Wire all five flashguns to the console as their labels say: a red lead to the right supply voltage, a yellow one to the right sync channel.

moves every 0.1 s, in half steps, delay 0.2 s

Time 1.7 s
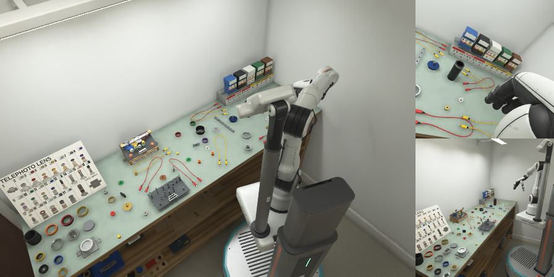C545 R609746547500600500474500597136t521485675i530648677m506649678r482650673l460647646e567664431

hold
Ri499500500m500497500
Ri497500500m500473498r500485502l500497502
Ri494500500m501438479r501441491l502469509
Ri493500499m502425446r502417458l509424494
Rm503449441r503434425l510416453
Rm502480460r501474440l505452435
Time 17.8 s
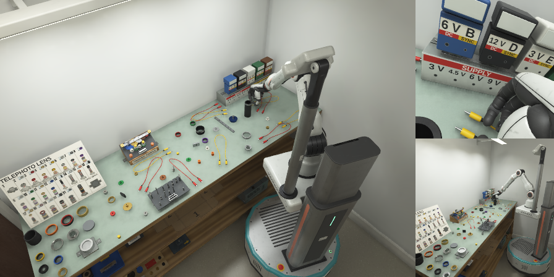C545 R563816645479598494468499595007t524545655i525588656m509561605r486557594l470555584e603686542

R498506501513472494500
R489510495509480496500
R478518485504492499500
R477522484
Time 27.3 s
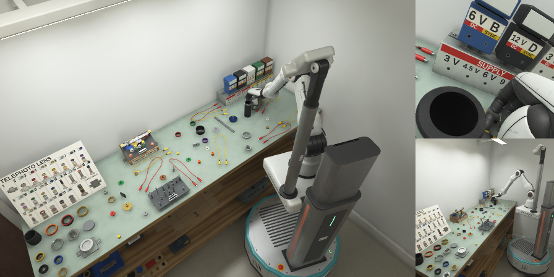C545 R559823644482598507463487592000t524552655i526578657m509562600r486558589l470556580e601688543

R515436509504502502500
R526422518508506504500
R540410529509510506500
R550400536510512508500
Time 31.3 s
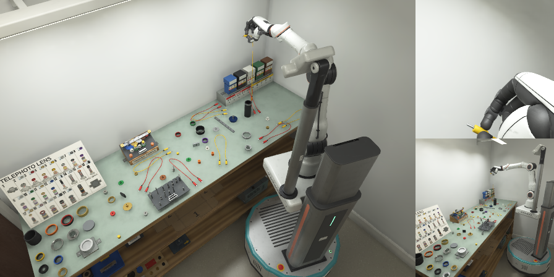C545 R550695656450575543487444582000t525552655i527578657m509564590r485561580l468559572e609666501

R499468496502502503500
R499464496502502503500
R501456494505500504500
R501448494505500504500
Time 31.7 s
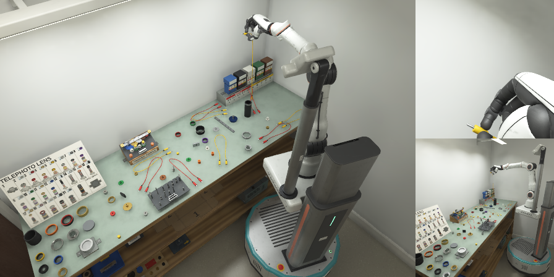C545 R550691656449574545489443581000t525552655i527578657m509564590r485561580l468559572e609666500

R507440493503502505500
R511432491504504507500
R522426483505506508500
R534424475504508507500
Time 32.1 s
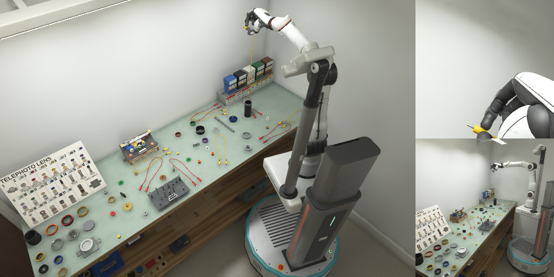C545 R550679655447571547491440580000t525552655i527578657m509564590r485561580l468559572e610665499

R549432465501510504500
R562440457495512503500t502508497i501493497
R576454448487514499500t502509496i501492496
R585470444480518494500t502511495i501491495
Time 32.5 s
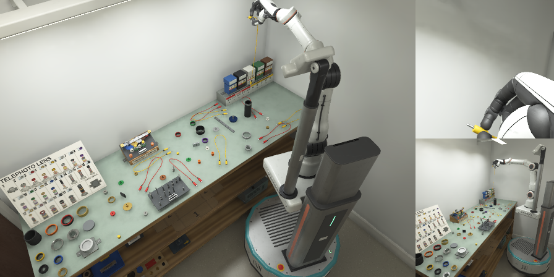C545 R561662648448567552501439580000t525552655i527577657m509564590r485561580l468559572e612664490

R590484443471520488500t502512494i502490494
R591496442466522484500t502513494i502489494
R591508442463522484500
R587520443464522485500m500500499
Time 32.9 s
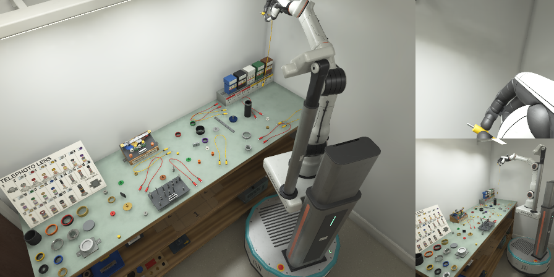C545 R577658637457577546509452588000t525553655i527577657m509564590r485561580l468559572e613664482

R574540449469522489500
R561560455474522493500
R538574470478518495500
R516584485480516499500
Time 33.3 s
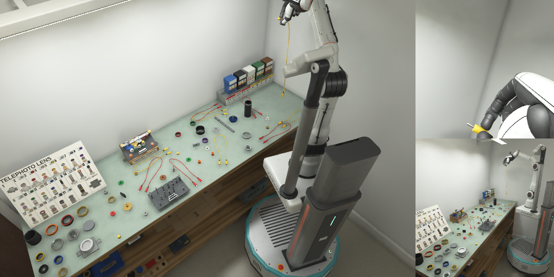C545 R595665625469589534522472594000t525553655i526577657m509564589r485561580l468559572e612664477

R505586497484514501500
R507582503488512500500
R517568508491512501500
R528556513492514503500t501511495i502490495
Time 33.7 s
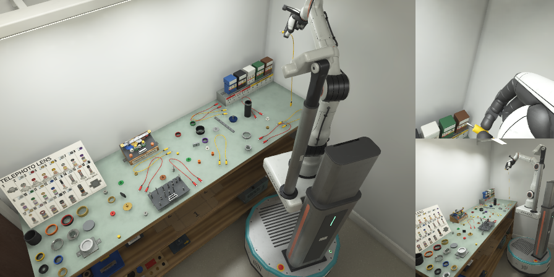C545 R599683621471592526534484593000t525553655i526577657m509564589r485561580l468559572e613665474

R535544517493516504500t501510495i502491495
R539534520496516505500t501506497i501494497r500501499l501500499
R542526520499516506500i501495497
R545522521501516504500l501500500
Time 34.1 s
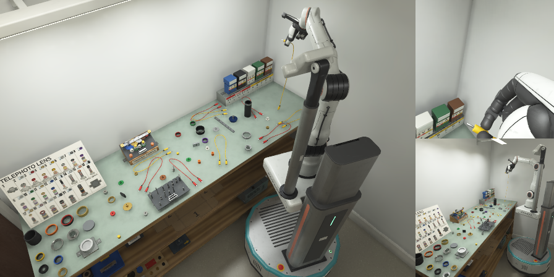C545 R607696625471592525546490589000t525553655i526577657m509564589r485561579l468559572e612664477

R546524523503516505500i501494497
R546526523505516508500
R530518514504510507500t501508496
R511504502501504502500t501509496i501492496
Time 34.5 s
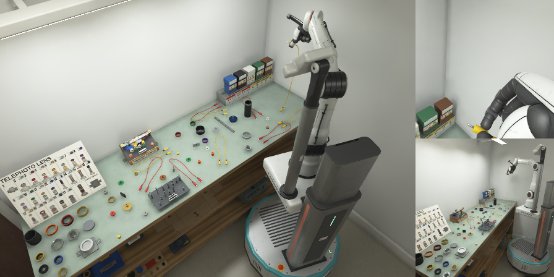C545 R617701630469590530556492582000t525552655i526578657m509564589r485561579l469560572e612664480

Rt501510495i501491495
Rt501507497i501494497
Rt501506497
hold
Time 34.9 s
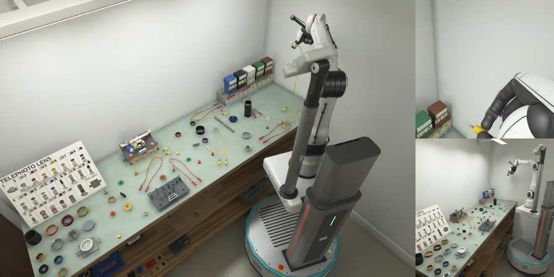C545 R618702631469590531558492581000t525552655i526578657m509564589r485561579l469560572e612664480

hold
R525518510503510505500
R550538522508518512500
R565564529509524518500t501508496
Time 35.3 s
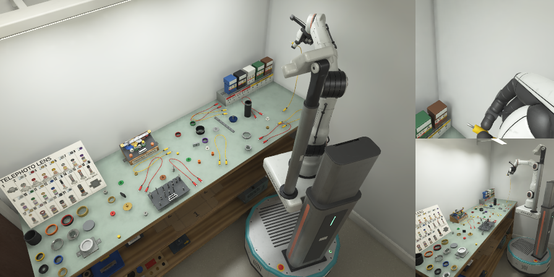C545 R618702631469590532558492581000t525552655i526578657m509564589r485561579l469560572e612664480

R566580531506526520500t501507497
R555600526498526518500t501508496i501493496
R538612521491522515500t501509496i502492496
R507618522485516510500t501510495i502491495
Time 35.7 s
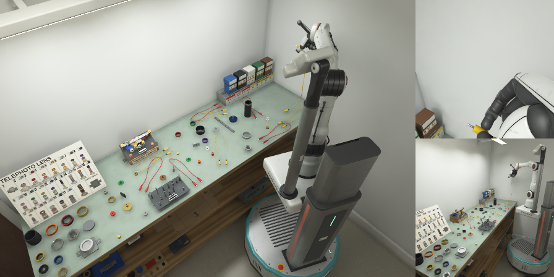C545 R633720639463583541574499568000t525552655i526578657m509564589r485561579l469560572e613664486

R479618526482510505500t501512494i502490494
R455612530481506503500t502513494i502489494
R444608532481504503500
R438602533484502501500
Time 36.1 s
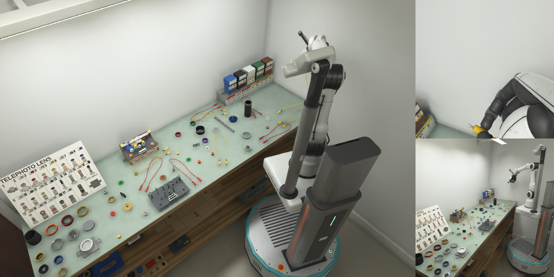C545 R629746644461586533579513561000t525553655i526578657m509564589r485561579l469560572e615666500

R432600535486500500500t501512494
R429596534487500499500
R430594536489500498500
R429594537489498498500
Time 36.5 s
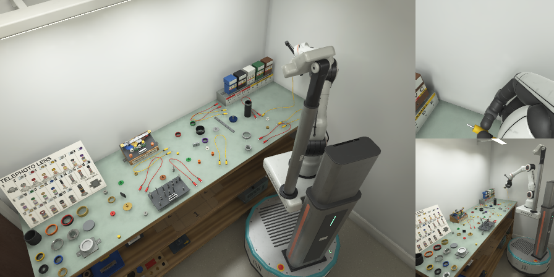C545 R615768652460589523579520558000t525553655i527578658m509564589r485561579l469560572e613671517

R426594537491498497500
R428594536492500496500
R427594534495500496500
R428594533498498497500
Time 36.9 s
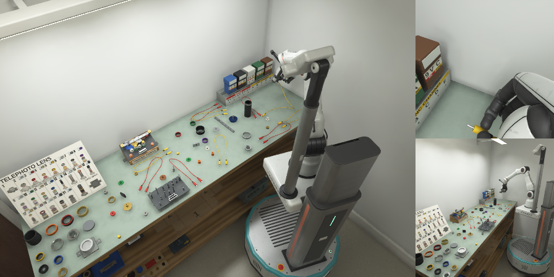C545 R601787659462591515579523557000t525553655i527578658m509564589r485561579l469560572e608680535

R433590532498498497500
R442580528
R455568522501500497500
R474552512
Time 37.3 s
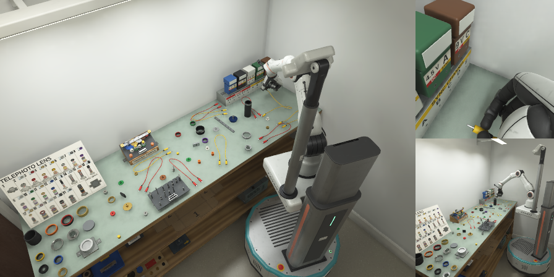C545 R586808667465593511579523557000t525553655i527578658m509564589r485561579l469560572e600693549

R489538505
R498518501
R500504500t502510495i501490495
Rt501507496i500493496
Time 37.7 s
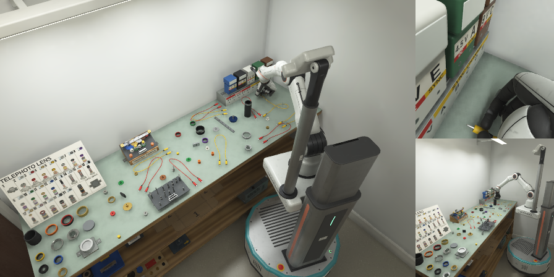C545 R580820669466594511579522557000t524553655i527578657m509564589r485561579l469560572e597699553

Rt501506497i500494497
hold
hold
R502496499
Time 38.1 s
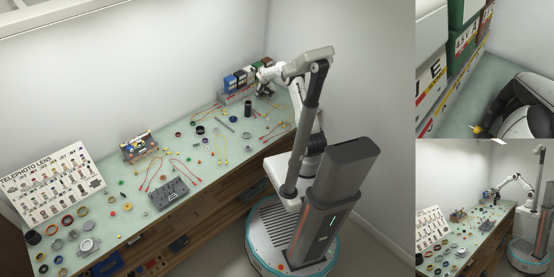C545 R580820669466593511579522557000t524553655i526578657m509564589r485561579l469560572e597699553

hold
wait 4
R487488516489504495500
R473482532481510489500
R469486533486506490500t501508496
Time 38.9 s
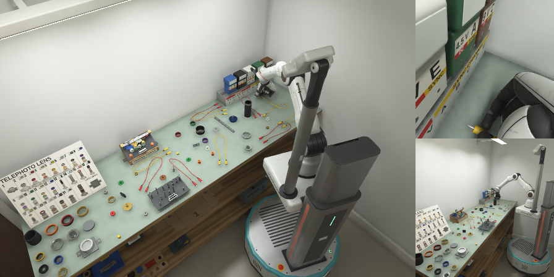C545 R580819671467594509580523555000t524553655i526578658m509564589r485561579l469560572e596701554

R477496523495502496500t502509495i502492496
R485498517t502510495i502491495
R490498514t502511495i502490495
R494498509t502511494
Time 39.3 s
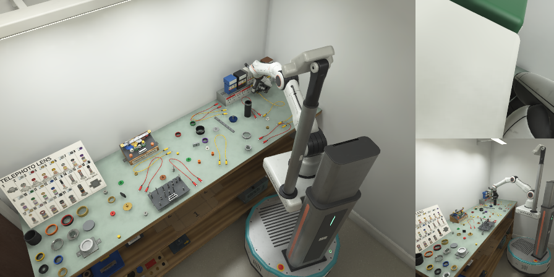C545 R574817677472596503583523551000t525553655i526578657m509564589r485561579l469560572e592711560

R496496508
R496500505
R496498505
R496496505t502513494i502489494
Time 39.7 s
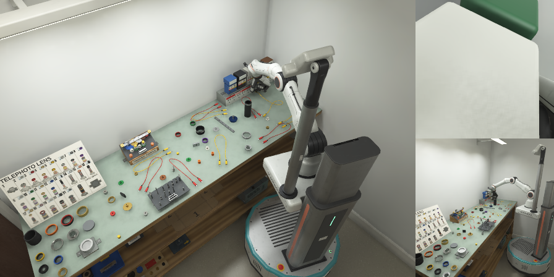C545 R573818679472596504583523551000t525553655i526578658m509564589r485561579l469560572e592714561

hold
R497498502
hold
hold
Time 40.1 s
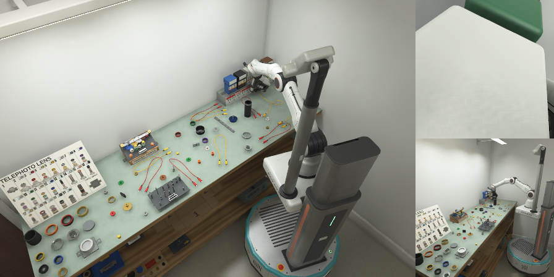C545 R573818679472596504583523551000t524553655i526578658m509564589r485561579l469560572e591715561

hold
R498496501t503518490i503483490m500500501r500500501
R497496502t504523487i504479487
R495496503i503478486
R494496506t504523486i503477485r500500499
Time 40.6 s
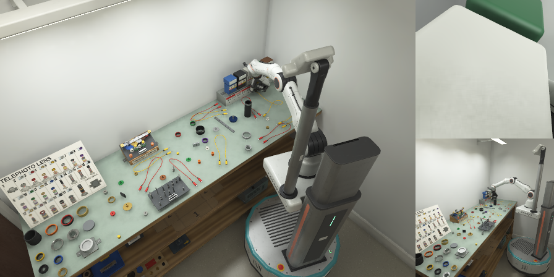C545 R573818680472596504583523551000t524554655i528578658m509564589r486561580l469560572e591715561

R493496507
R491496508
R489496509
R489494509
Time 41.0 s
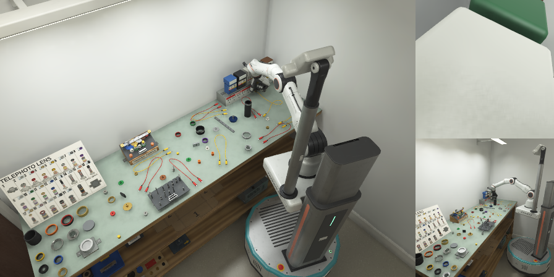C545 R572818680472596504583523551000t523554655i526578658m509564589r486561579l469559572e591716562

R491494508
R493494507
hold
hold
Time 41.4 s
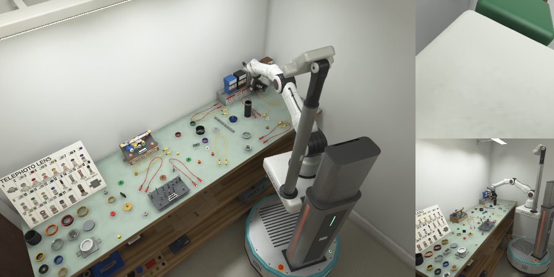C545 R572818681471596504583523551000t523554655i526578658m509564589r486561579l469559572e591718562

Rt505523487m500500499
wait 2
R497494499
R501494494
R501494494
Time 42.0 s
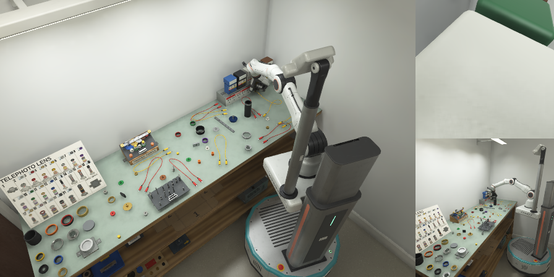C545 R572818681471596504583523551000t523554655i526578658m509564589r486561579l469559572e591717562

R499494496t503517491i503482489
R498494497t501506497i501493497
R497494499t499499500i499500500
Rt499498500i499501500
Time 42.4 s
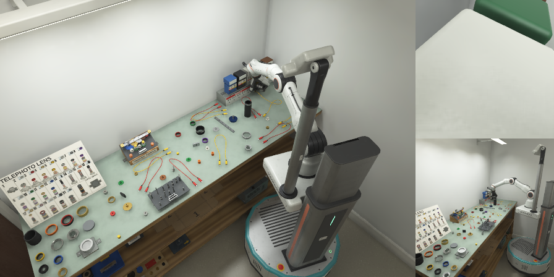C545 R572817681471596504583523551000t524554655i527578658m509564589r486561579l469559572e591716562

R499494498t500498500i500502500
R508482490t500497499i500502499
R518468481t500497500i500502499
R526454466501496497500t500499500i500502499
